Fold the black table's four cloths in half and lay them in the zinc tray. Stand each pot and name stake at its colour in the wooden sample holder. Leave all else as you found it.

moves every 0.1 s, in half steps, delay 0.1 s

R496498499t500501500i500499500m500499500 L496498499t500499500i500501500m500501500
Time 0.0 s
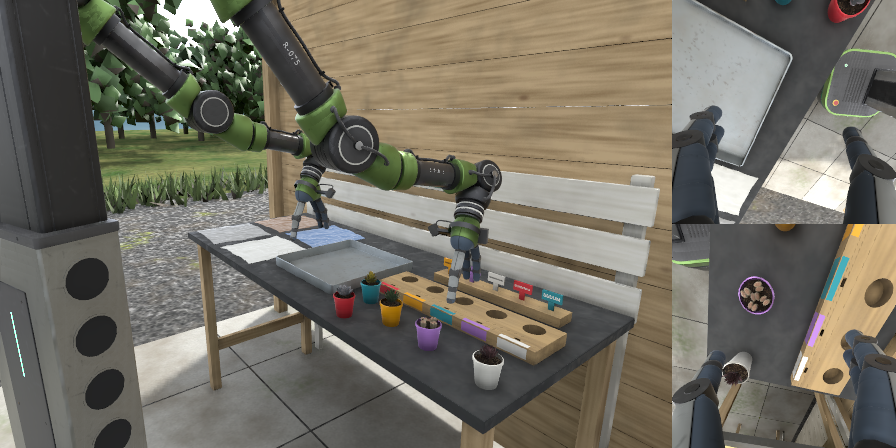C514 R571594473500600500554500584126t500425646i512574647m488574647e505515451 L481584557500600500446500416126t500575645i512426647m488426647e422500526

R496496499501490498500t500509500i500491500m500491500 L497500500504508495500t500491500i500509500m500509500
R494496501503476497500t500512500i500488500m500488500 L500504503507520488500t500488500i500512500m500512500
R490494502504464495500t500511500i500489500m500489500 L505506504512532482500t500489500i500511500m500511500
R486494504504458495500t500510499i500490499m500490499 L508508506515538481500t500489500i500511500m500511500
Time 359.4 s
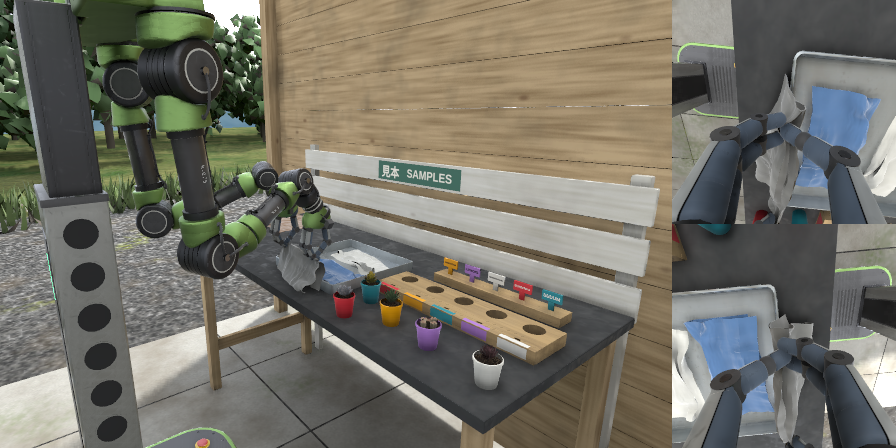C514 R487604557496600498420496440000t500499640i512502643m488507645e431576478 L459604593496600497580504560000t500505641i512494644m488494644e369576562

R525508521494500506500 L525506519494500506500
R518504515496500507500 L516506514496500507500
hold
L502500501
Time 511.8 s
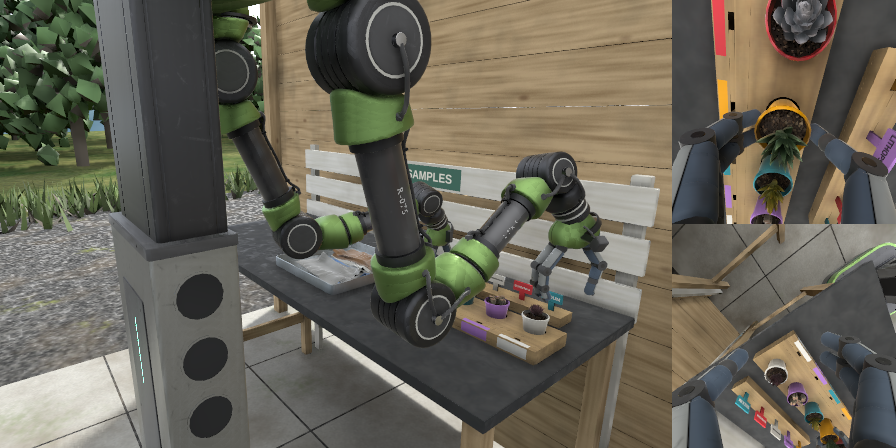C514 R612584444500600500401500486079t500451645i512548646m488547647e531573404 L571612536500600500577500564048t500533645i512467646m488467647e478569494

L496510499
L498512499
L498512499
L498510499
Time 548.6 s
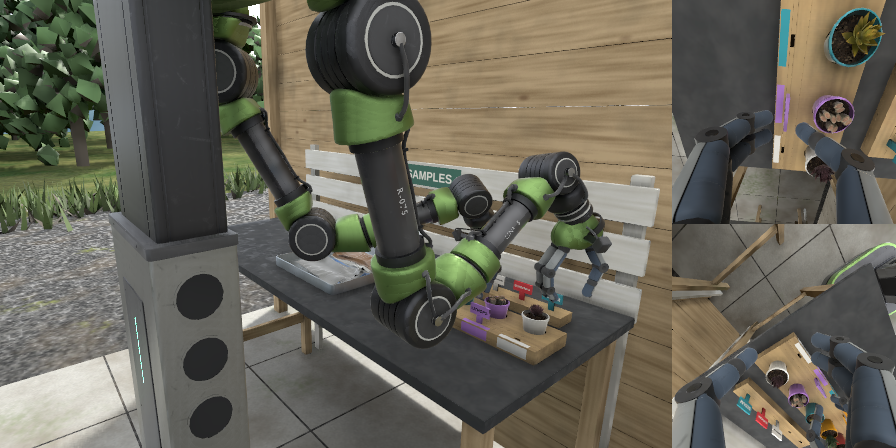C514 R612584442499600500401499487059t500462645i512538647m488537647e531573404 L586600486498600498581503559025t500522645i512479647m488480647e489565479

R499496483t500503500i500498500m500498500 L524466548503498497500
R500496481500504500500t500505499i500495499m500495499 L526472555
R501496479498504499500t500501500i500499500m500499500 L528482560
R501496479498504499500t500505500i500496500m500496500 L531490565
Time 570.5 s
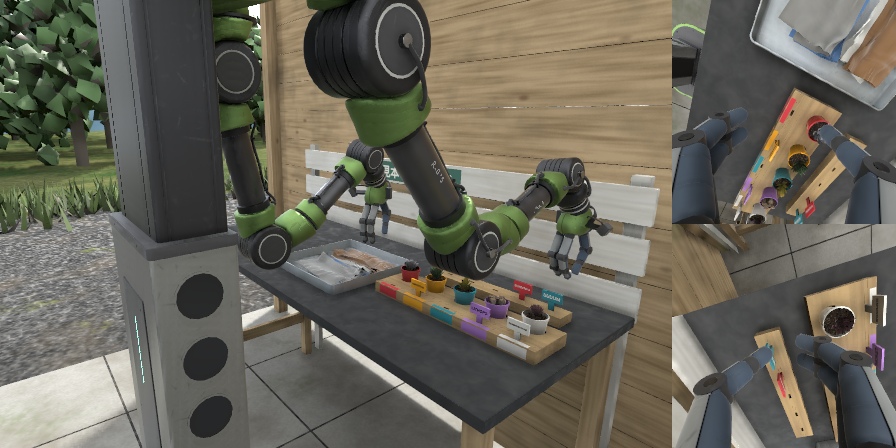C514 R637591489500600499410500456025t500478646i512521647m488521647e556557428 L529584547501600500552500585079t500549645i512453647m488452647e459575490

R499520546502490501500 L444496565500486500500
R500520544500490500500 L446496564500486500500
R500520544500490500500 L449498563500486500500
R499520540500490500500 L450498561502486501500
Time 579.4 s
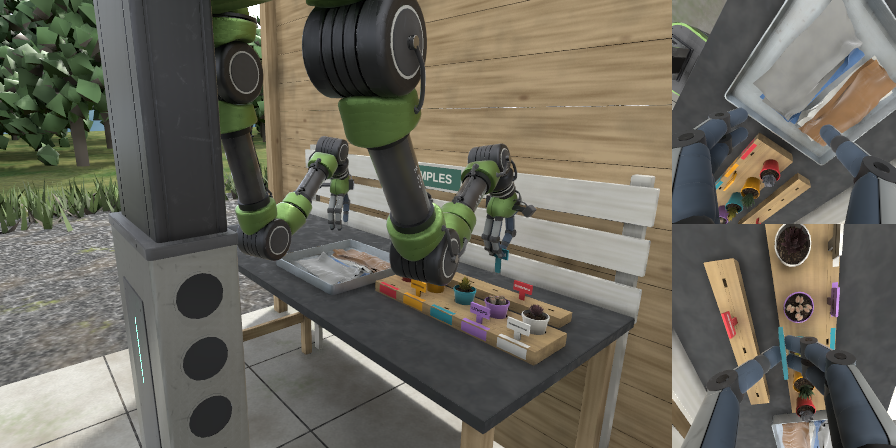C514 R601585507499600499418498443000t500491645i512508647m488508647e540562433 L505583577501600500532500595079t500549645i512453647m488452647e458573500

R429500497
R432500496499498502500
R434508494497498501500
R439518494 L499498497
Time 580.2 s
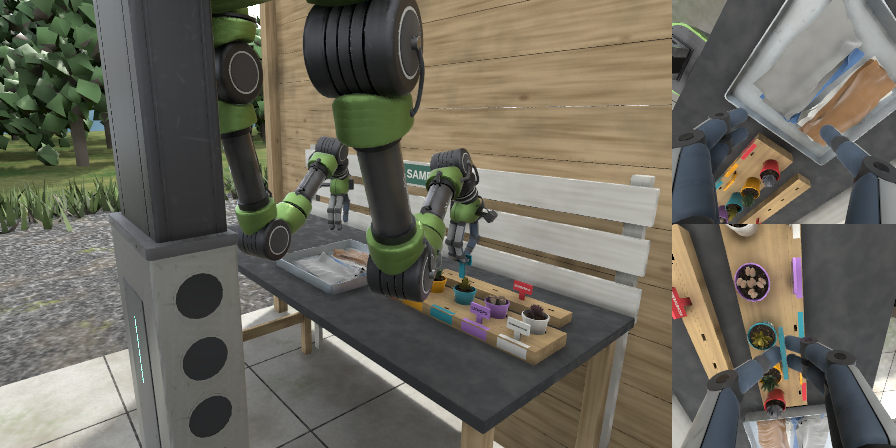C514 R579589506497600497419496441000t500491645i512508647m488508647e529568427 L505583577501600500532500595079t500549645i512453647m488452647e458573500

R466540495
R474544495
R484546497
R491546497
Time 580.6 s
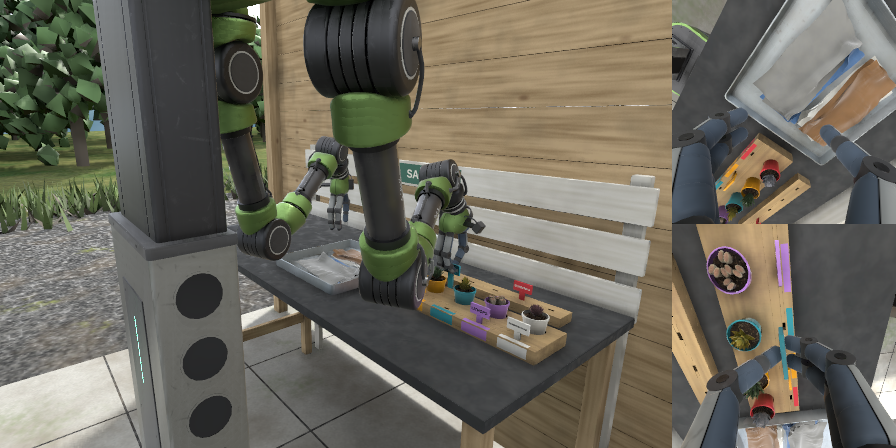C514 R573595505496600497420495440000t500491645i512508647m488508647e526570424 L505583577501600500532500595079t500549645i512453647m488452647e458573500

R494542498
R497538497
R497526497
R499512497
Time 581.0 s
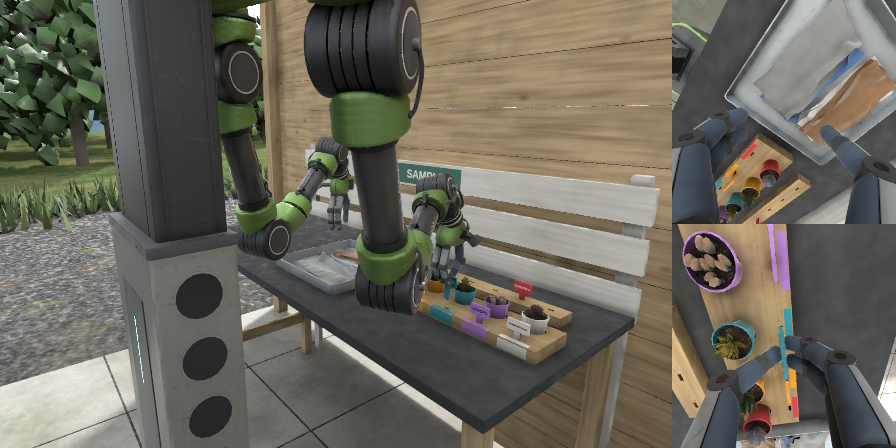C514 R572603505496600497420495440000t500491645i512508647m488508647e524571421 L505583577501600500532500595079t500549645i512453647m488452647e458573500

hold
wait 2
R501500498
R501506498
R501510498
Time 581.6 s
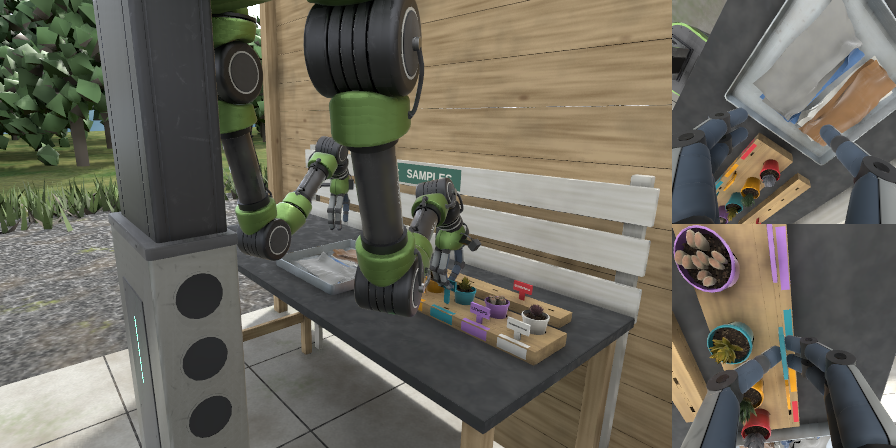C514 R571605505496600497420495440000t500491645i512508647m488508647e524571421 L505583577501600500532500595079t500549645i512453647m488452647e458573500

R499512497
R499512497
R499510497
R501508498
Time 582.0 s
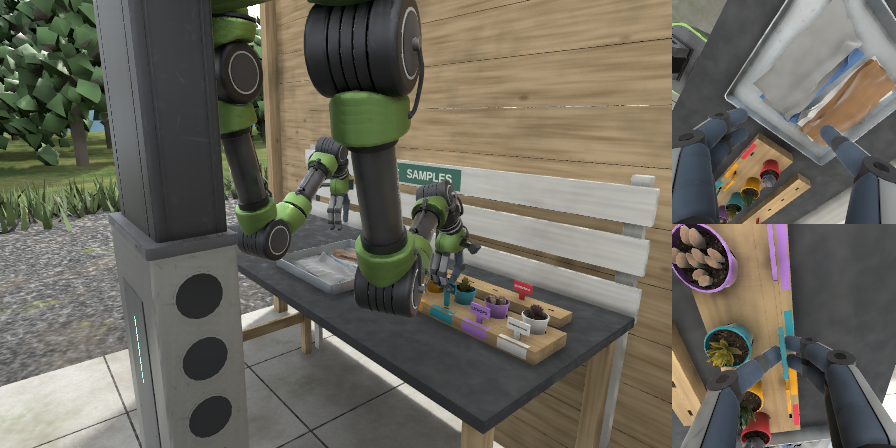C514 R572607505496600497420495440000t500491645i512508647m488508647e524571420 L505583577501600500532500595079t500549645i512453647m488452647e458573500

R501506498
R499506497
R499506497
R499506497
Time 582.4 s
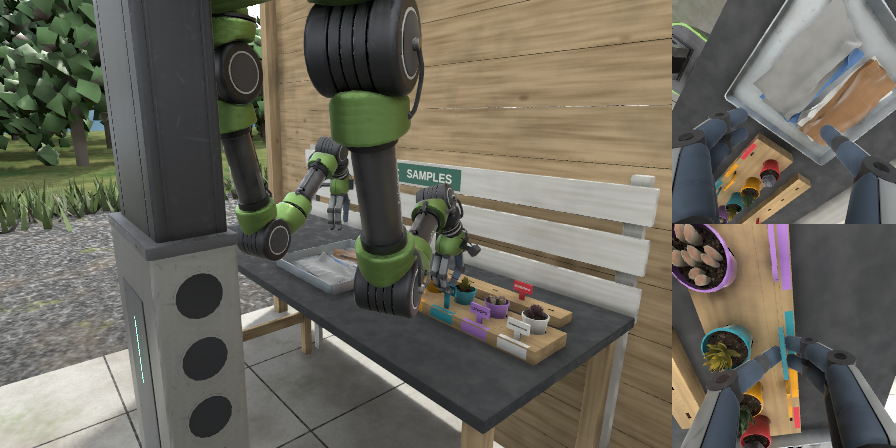C514 R572608505496600497420495440000t500491645i512508647m488508647e524571420 L505583577501600500532500595079t500549645i512453647m488452647e458573500

R499508497
R499508497
R499510497
R501510498
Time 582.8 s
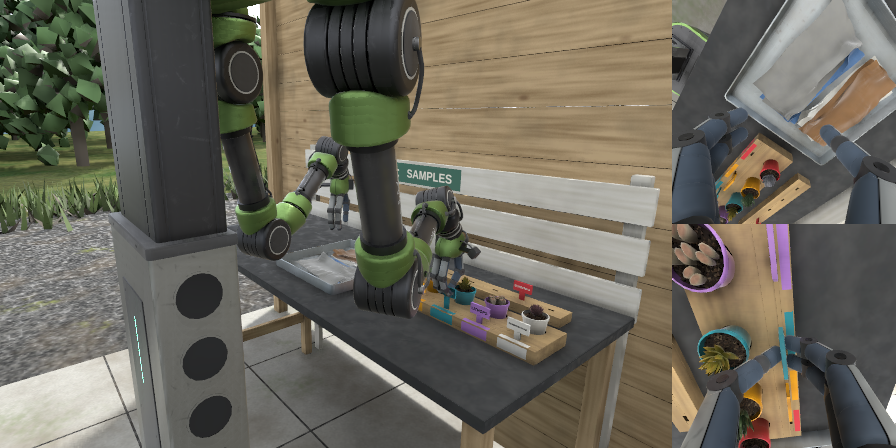C514 R572610505496600497420495440000t500491645i512508647m488508647e524571420 L505583577501600500532500595079t500549645i512453647m488452647e458573500

R501510498
R499508497t500510496i500489495m500489495
R499508497
R499510497
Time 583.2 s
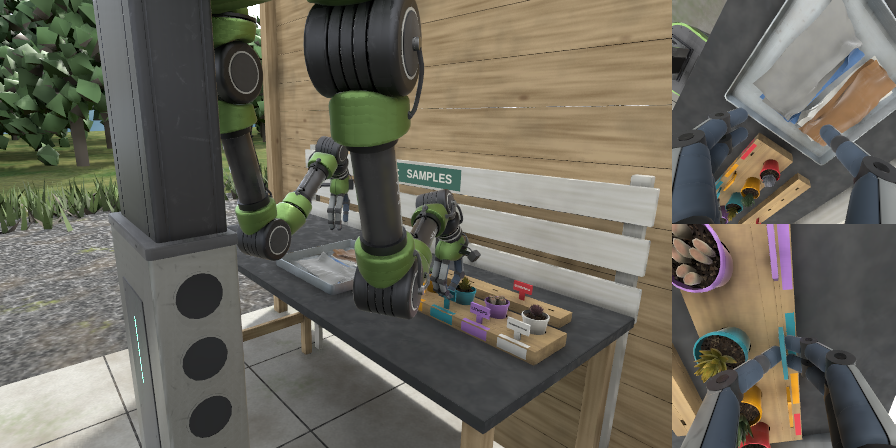C514 R572612505496600497420495440000t500491645i512508647m488508647e524571419 L505583577501600500532500595079t500549645i512453647m488452647e458573500

R499510497
R499510497
hold
hold
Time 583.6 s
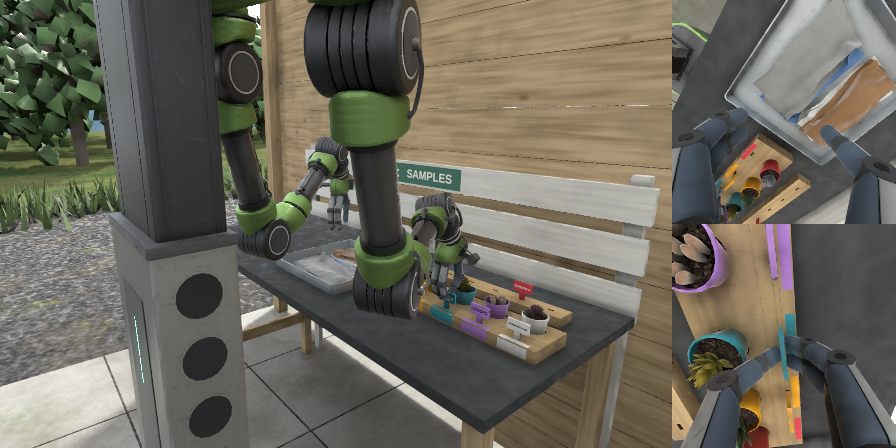C514 R572614505496600497420495440000t500490645i512507647m488508646e523571419 L505583577501600500532500595079t500549645i512453647m488452647e458573500

Rt500510496i500490496m500490496
Rt500505498i500495498m500495498
Rt500499500i500501500m500501500
Rt500498500i500502500m500502500
Rt500497500i500503500m500503500
Rt500496500i500504500m500504500
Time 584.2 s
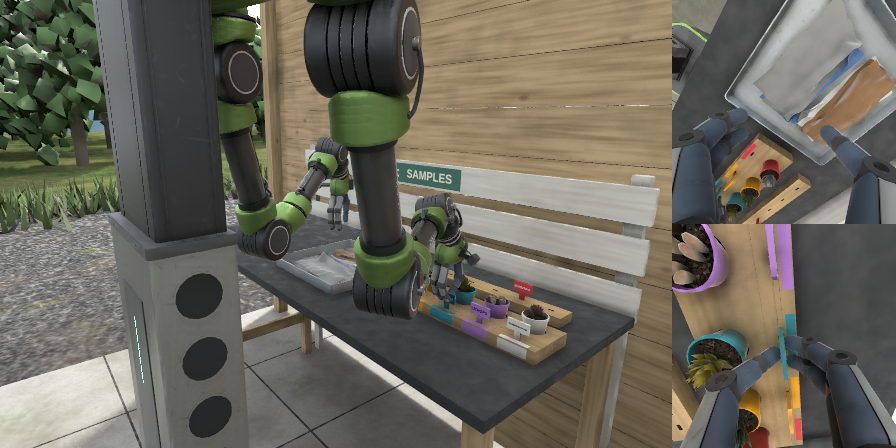C514 R571614505496600497420495440004t500488645i512509647m488509647e523571419 L505583577501600500532500595079t500549645i512453647m488452647e458573500

Rt500495500i500505500m500505500
Rt500497500
Ri500503500
R499496497
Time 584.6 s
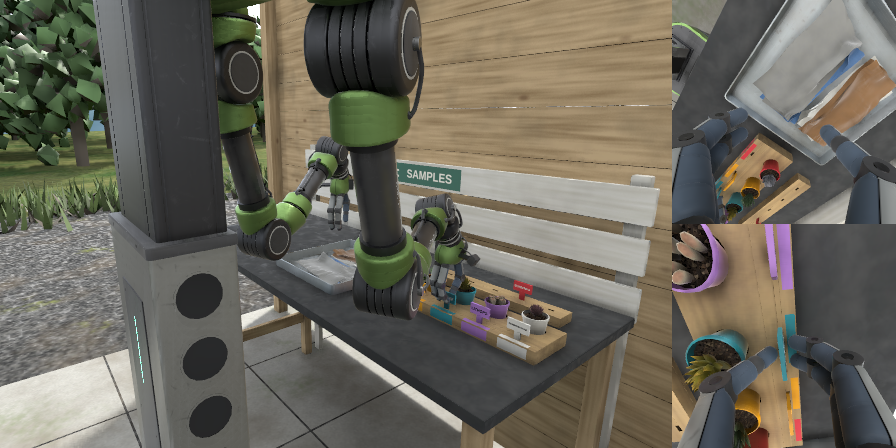C514 R571614505496600497420495440013t500484645i512514647m488514647e523572419 L505583577501600500532500595079t500549645i512453647m488452647e458573500

R498490495
R498482495
R498474495
R497466497
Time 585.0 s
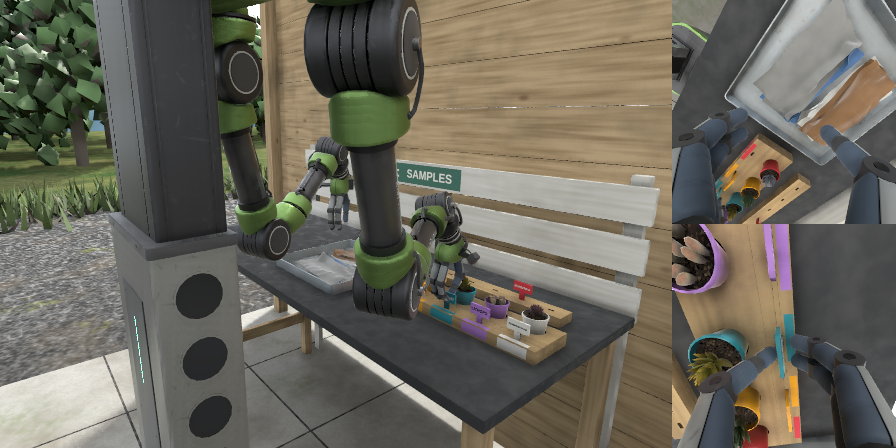C514 R571612505496600497420495440014t500484645i512515647m488515647e523572419 L505583577501600500532500595079t500549645i512453647m488452647e458573500

R497460497
R495464496
hold
hold
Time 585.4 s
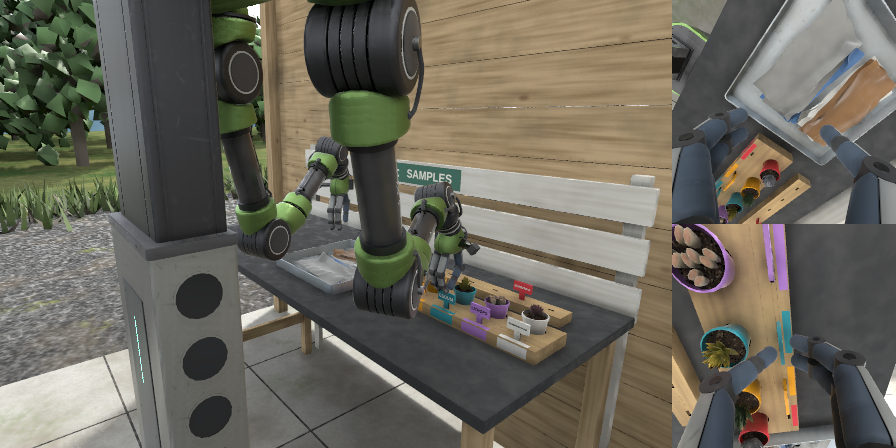C514 R571606505496600497420495440014t500484645i512515647m488515647e524571420 L505583577501600500532500595079t500549645i512453647m488452647e458573500

hold
hold
R503484499503500499500t500495500i500505500m500506500
R504468499503500497500t500494500i500506500
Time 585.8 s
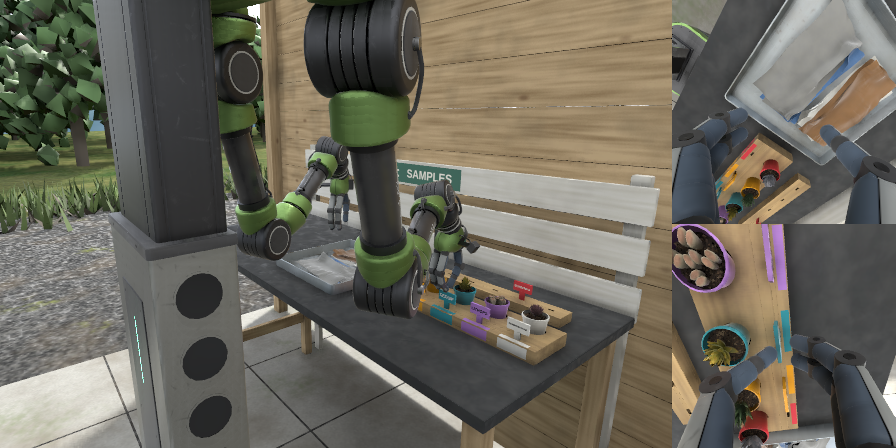C514 R571606505496600497420495440014t500484645i512515647m488515647e524571420 L505583577501600500532500595079t500549645i512453647m488452647e458573500

R508456501
R515452501503500497500m500503500
R526456505503500497500
R539458509503500497500
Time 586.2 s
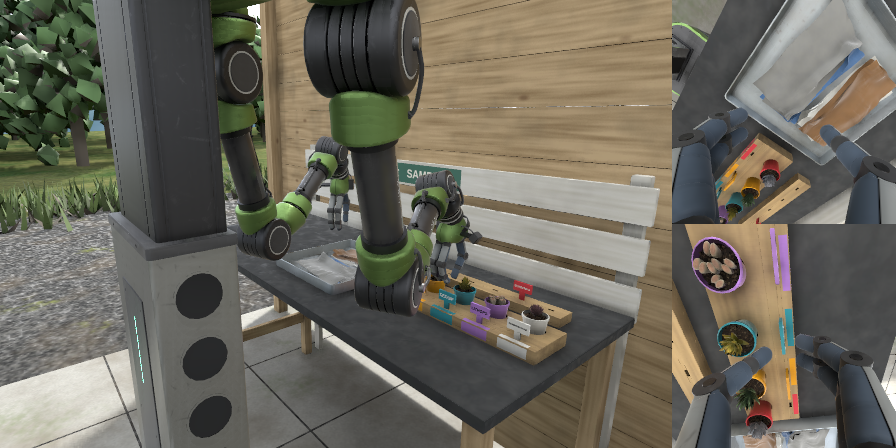C514 R572599505498600499420498440025t500478645i512521647m488521647e524571421 L505583577501600500532500595079t500549645i512453647m488452647e458573500

R551464511501500496500
R557470513
R563478515
R566488516
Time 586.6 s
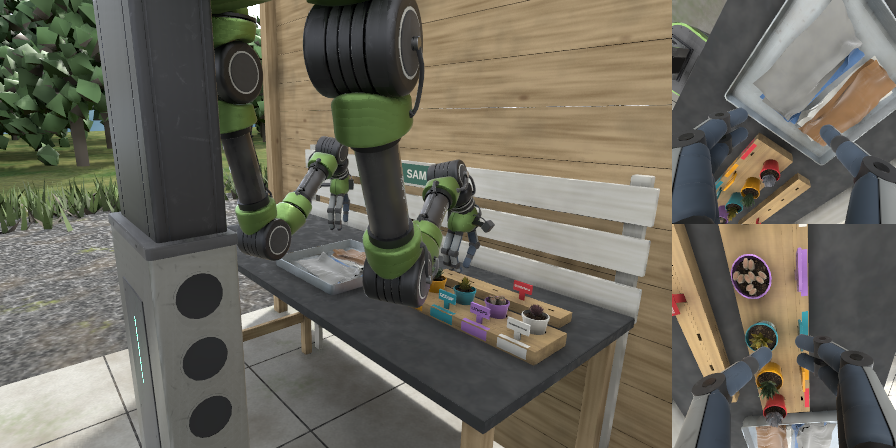C514 R581593507500600500420500440026t500478645i512521647m488521647e528569425 L505583577501600500532500595079t500549645i512453647m488452647e458573500

R570496518
R574498519
R576498520
R576498520
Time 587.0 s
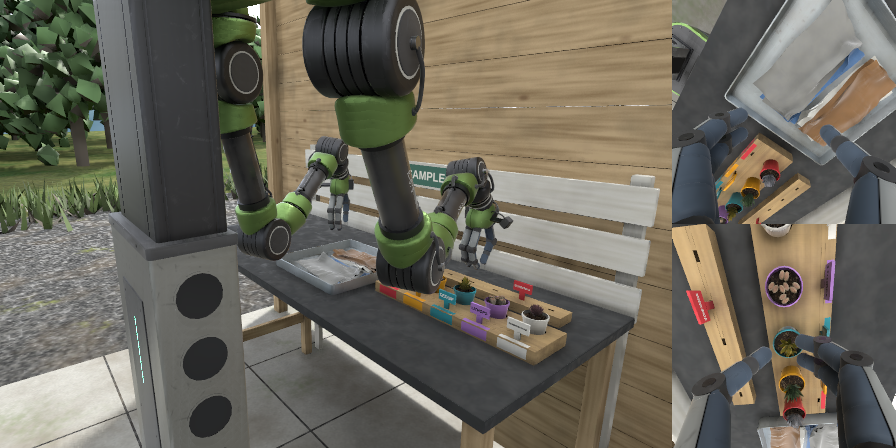C514 R593593511499600500420499440026t500478645i512521647m488521647e535565431 L505583577501600500532500595079t500549645i512453647m488452647e458573500

R574498519
R574498519
R572502518
R569508519
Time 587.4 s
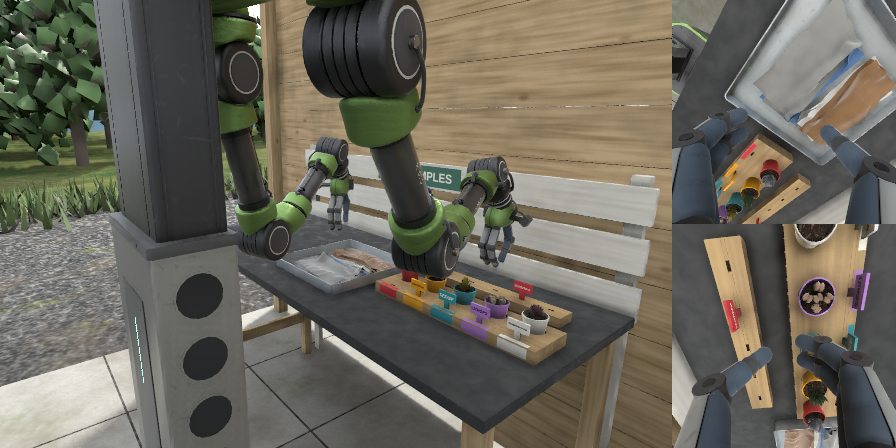C514 R606593515499600499420499440026t500478645i512521647m488521647e542560436 L505583577501600500532500595079t500549645i512453647m488452647e458573500

R566516518
R562522517
R558524516
R554526514503500499500
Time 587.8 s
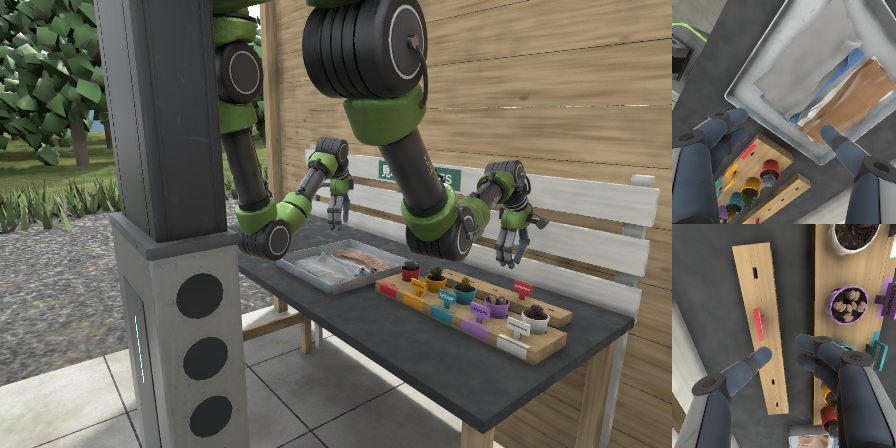C514 R617596518499600499420499440026t500478645i512521647m488521647e549554441 L505583577501600500532500595079t500549645i512453647m488452647e458573500

R545530511
R533536507
R522540503
R515538501
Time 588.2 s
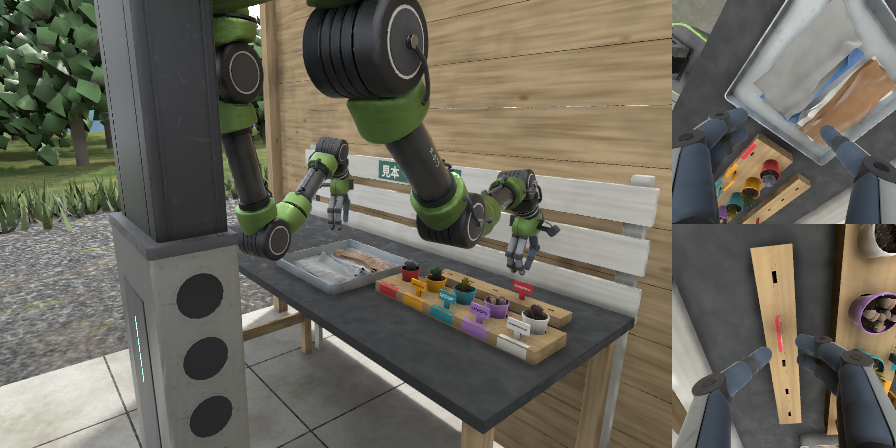C514 R625601521500600500420500440026t500478645i512521647m488521647e554548444 L505583577501600500532500595079t500549645i512453647m488452647e458573500

R506528500
R503512499
hold
hold
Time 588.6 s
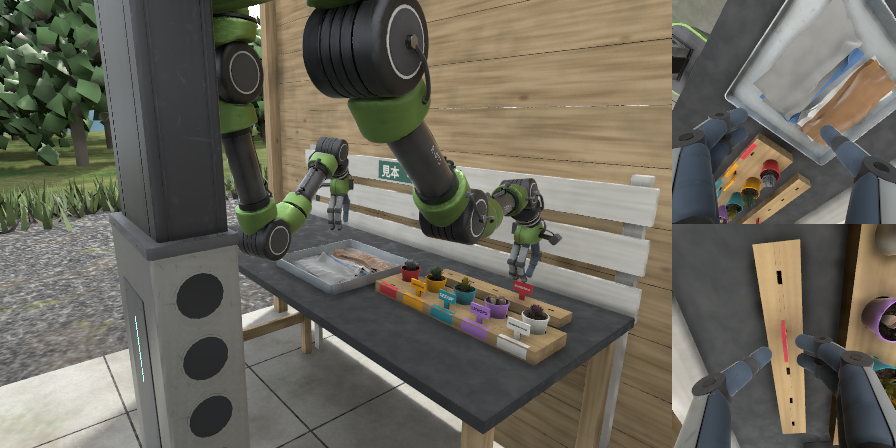C514 R626606521500600500420500440026t500478645i512521647m488521647e556547444 L505583577501600500532500595079t500549645i512453647m488452647e458573500

hold
R499504497
R499508497
R499514497498498499500
R498516499
R498518499
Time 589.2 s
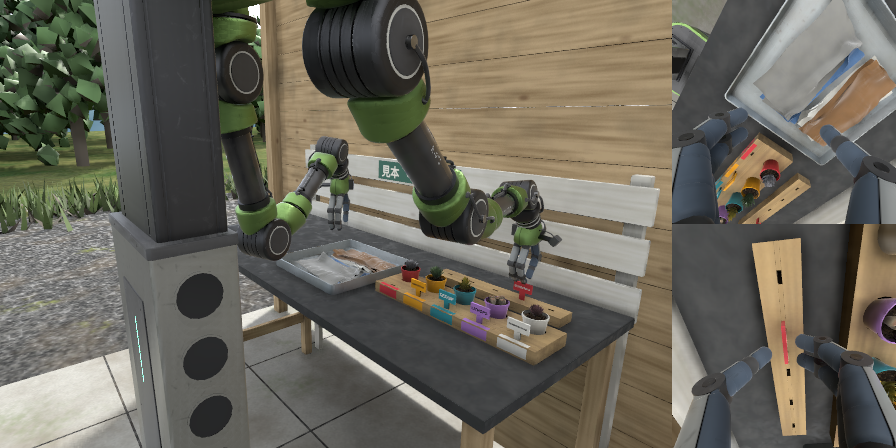C514 R626607521500600500420500440026t500478645i512521647m488521647e556547445 L505583577501600500532500595079t500549645i512453647m488452647e458573500

R499518497
R499520497
R499518497
R499516497
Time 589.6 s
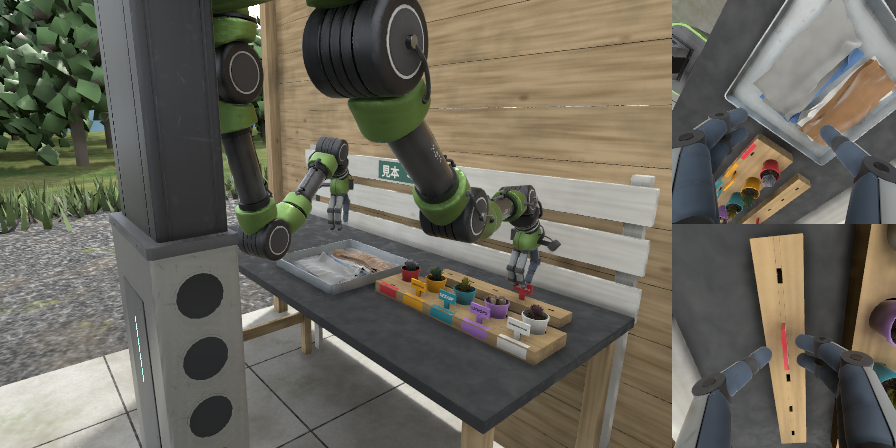C514 R626611521500600499420500439026t500478645i512521647m488521647e556546445 L505583577501600500532500595079t500549645i512453647m488452647e458573500

R499514497
hold
hold
hold
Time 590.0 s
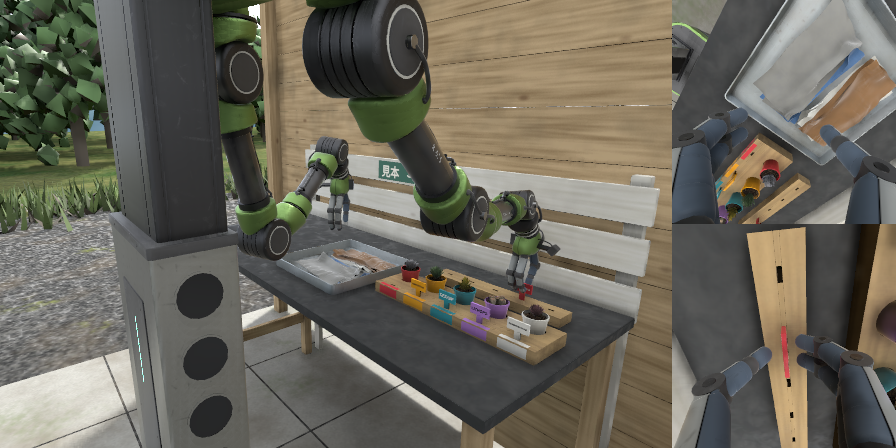C514 R626614521500600499420500439026t500478645i512521647m488521647e556546445 L505583577501600500532500595079t500549645i512453647m488452647e458573500

hold
Rt500504500i500495500m500495500
hold
Rt500504500i500495500m500495500
Rt500504500i500495500m500495500
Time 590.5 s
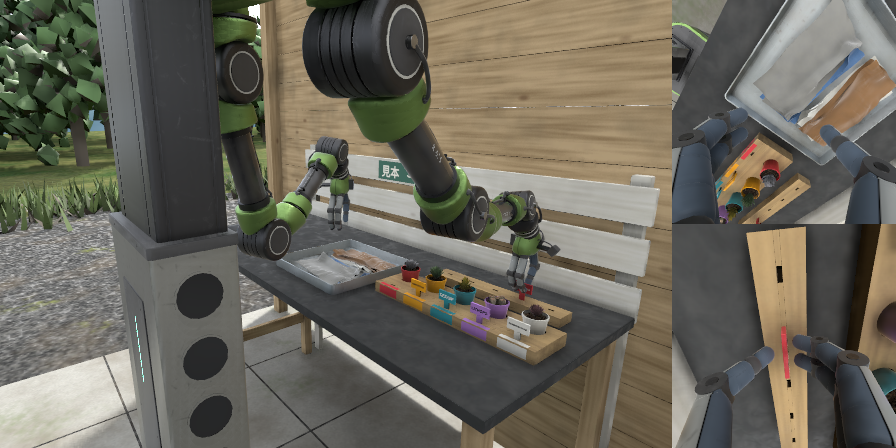C514 R626614521500600500420500439019t500481645i512517647m488517647e556546445 L505583577501600500532500595079t500549645i512453647m488452647e458573500

Rt500504500i500495500m500495500
Rt500504500i500495500m500495500
Rt500504501i500494500m500495500
Rt500504501i500494500m500495500
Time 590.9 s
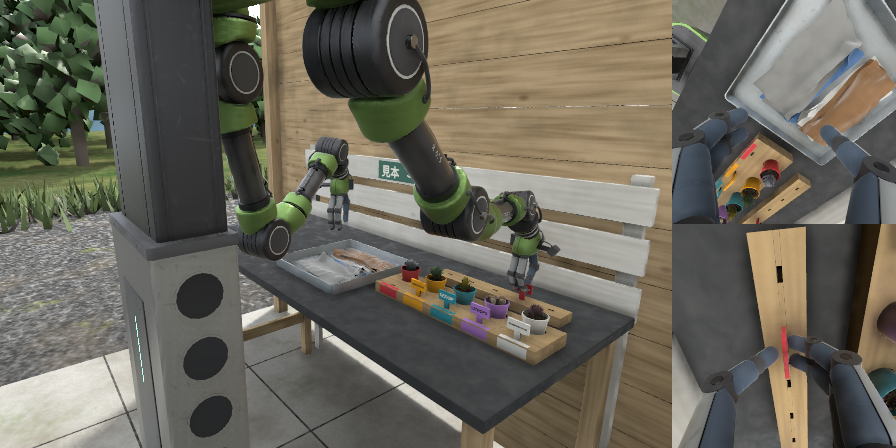C514 R626614521500600500420500439009t500486645i512512647m488512647e556546445 L505583577501600500532500595079t500549645i512453647m488452647e458573500

Rt500505500i500494500m500495500
Rt500506500i500495500m500494500
Rt500504498i500497498m500498498
Rt500508496i500494497m500494497
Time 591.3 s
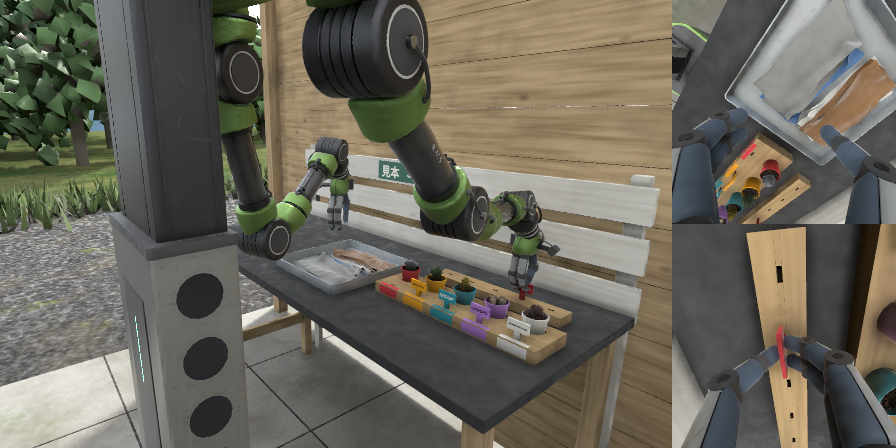C514 R626614521500600500420500439002t500489647i512507648m488508648e556546445 L505583577501600500532500595079t500549645i512453647m488452647e458573500

Rt500513493i500490495m500491495
Ri500490495m500490496
R499498497i500489495
Rm500490496
hold
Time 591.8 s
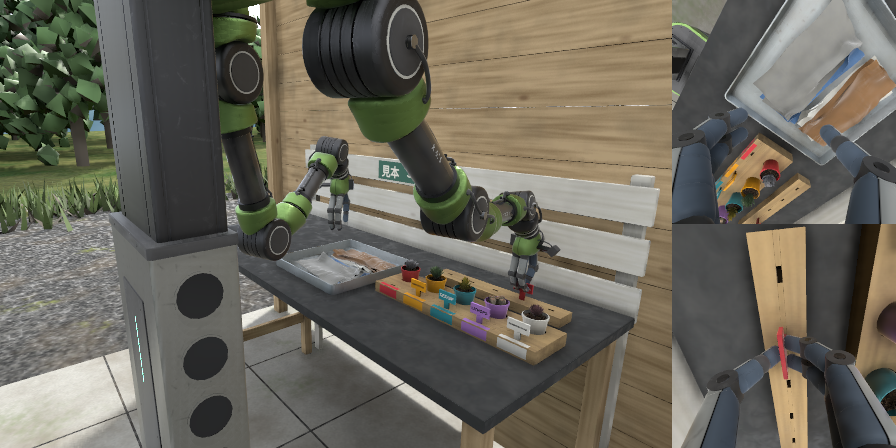C514 R626614521500600499420500439000t500490645i512507647m488508646e556546445 L505583577501600500532500595079t500549645i512453647m488452647e458573500

hold
R499494497
R499488497
R499482497
R499478497
R499476497
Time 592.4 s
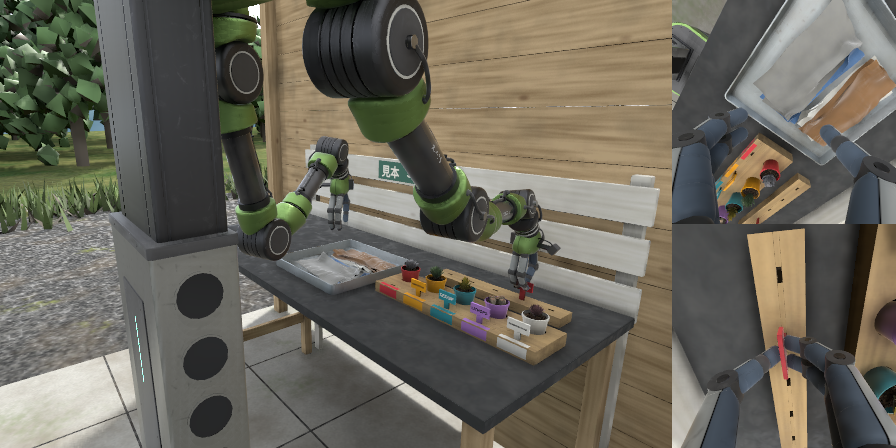C514 R626612521500600499420500439000t500490645i512507647m488508646e556546445 L505583577501600500532500595079t500549645i512453647m488452647e458573500

R499474497
R499470497
R499466497
R497460497
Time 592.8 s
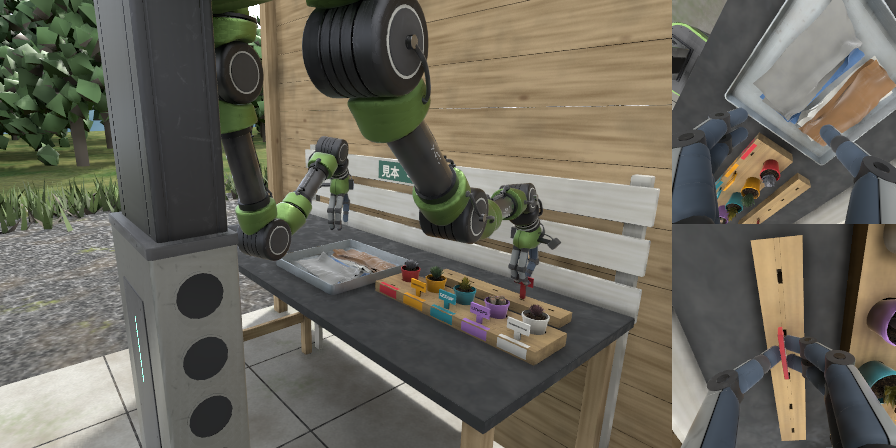C514 R626608521500600500420500439000t500491645i512507647m488508646e556547445 L505583577501600500532500595079t500549645i512453647m488452647e458573500

R494456498
R490452499502502501500
R487450500
R480452504
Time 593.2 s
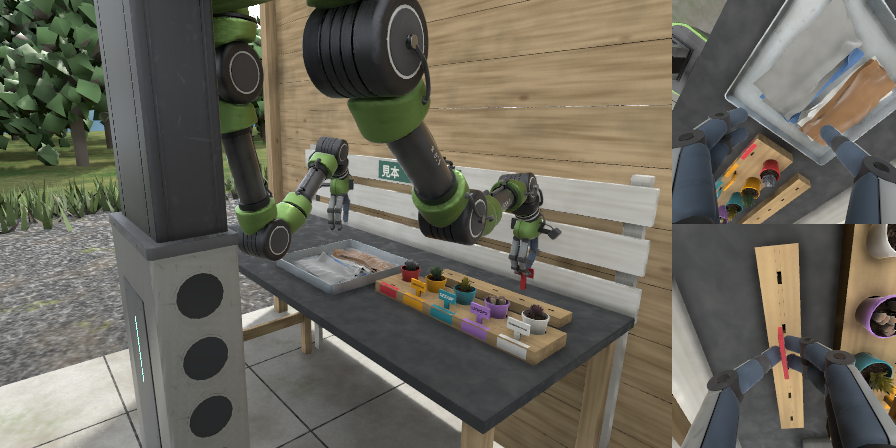C514 R626602521500600500420500440000t500491645i512507647m488508647e555547444 L505583577501600500532500595079t500549645i512453647m488452647e458573500

R470456507
R461458510
R456458510
R454458512
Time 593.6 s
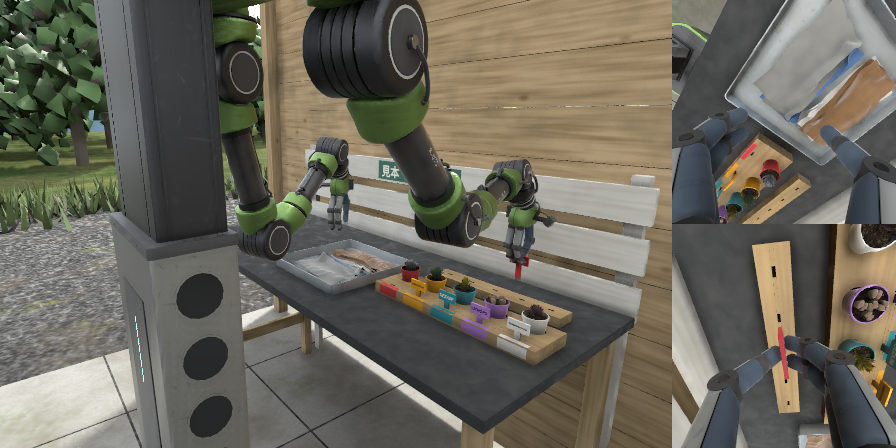C514 R621594522500600501420500440000t500491645i512507647m488508647e553549445 L505583577501600500532500595079t500549645i512453647m488452647e458573500

R451462513
R444472517
R439480517
R435486518
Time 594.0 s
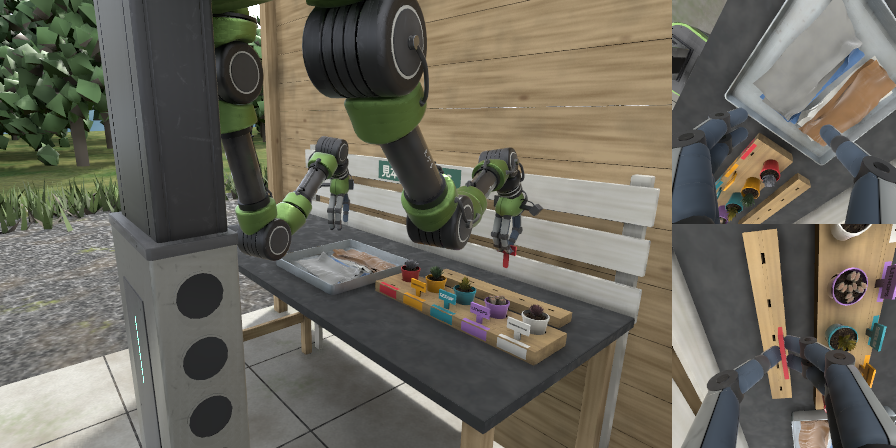C514 R613588525500600501420500440000t500491645i512507647m488508647e549550446 L505583577501600500532500595079t500549645i512453647m488452647e458573500

R432486519
R430486520
R430486520
R428488520
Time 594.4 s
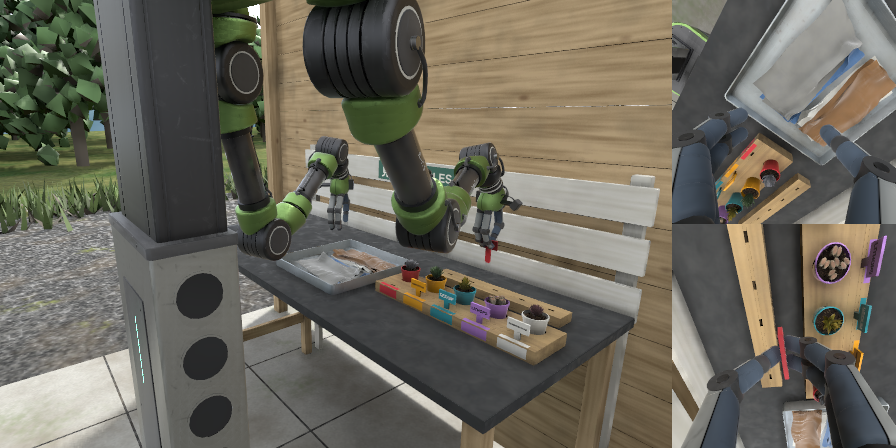C514 R602585529500600500420500440000t500491645i512507647m488508647e544552447 L505583577501600500532500595079t500549645i512453647m488452647e458573500

R428490518
R428494518
R428496520499500502500t500511495i500488494m500489495
R426498519
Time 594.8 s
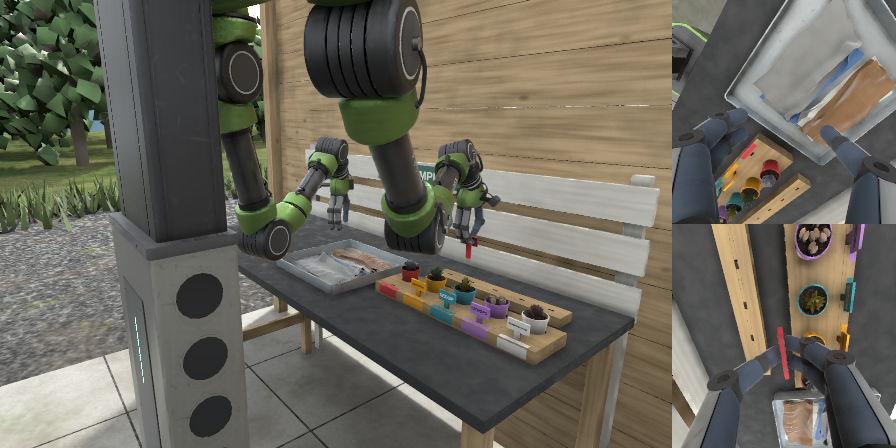C514 R590584533500600500420500440000t500491645i512507647m488508647e539553448 L505583577501600500532500595079t500549645i512453647m488452647e458573500

R427498517
R427498517
R427498517499500502500
R427498517
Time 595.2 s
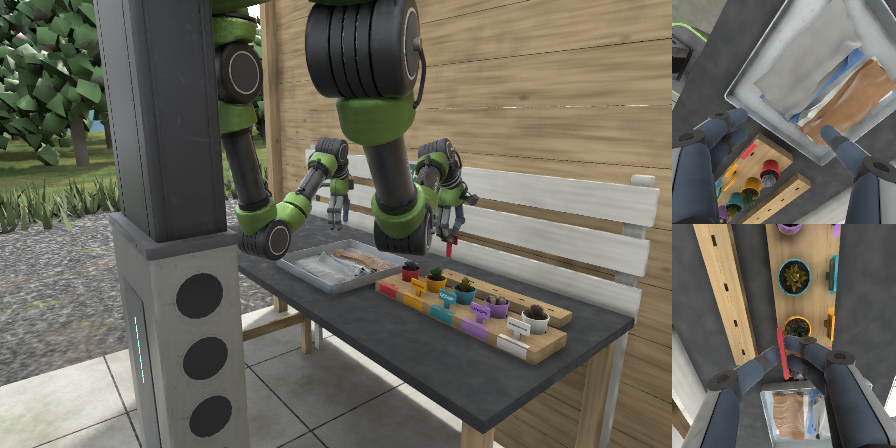C514 R577584536499600500420500440000t500490645i512507646m488508646e533554449 L505583578501600500532500595079t500549645i512453647m488452647e458573500

R428498518
R429500516499500502500
R431502517
R434510513499500502500
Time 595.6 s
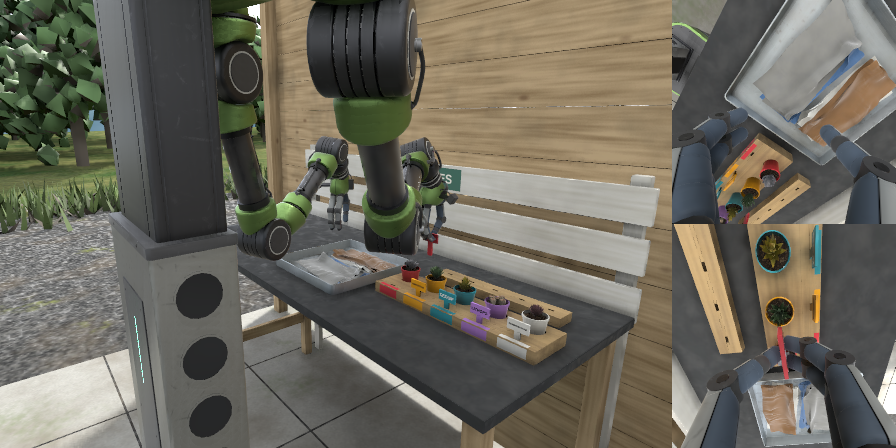C514 R565584540499600500420499440000t500490645i512507646m488508646e528554450 L505583577501600500532500595079t500549645i512453647m488452647e458573500

R435520512
R438526508497500503500
R440528509
R444528508
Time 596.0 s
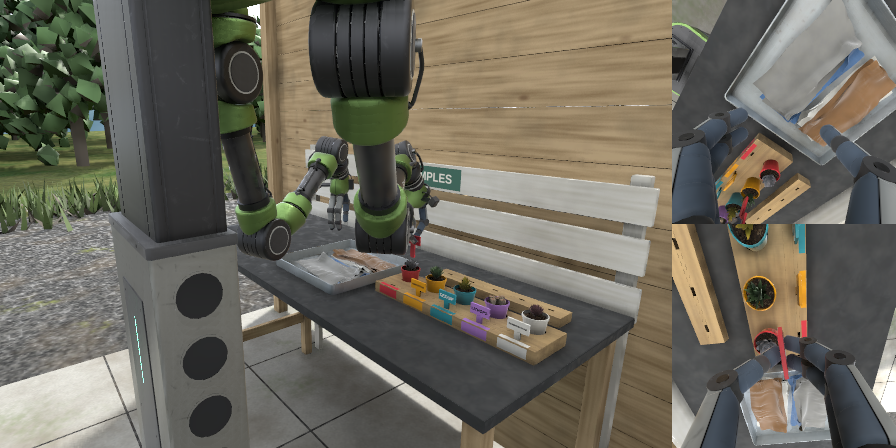C514 R554587542498600499420497440000t500490645i512507646m488508646e524555451 L505583577501600500532500595079t500549645i512453647m488452647e458573500

R451530508
R458538505
R470542502
R479548499
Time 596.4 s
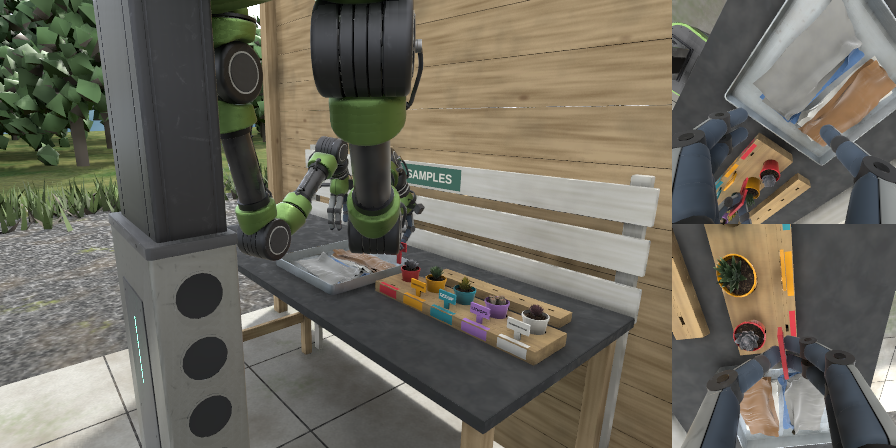C514 R545592544497600498420496440000t500490645i512507646m488508646e520555451 L505583578501600500532500595079t500549645i512453647m488452647e458573500

R485548499
R490548499
R494542498
R497528497
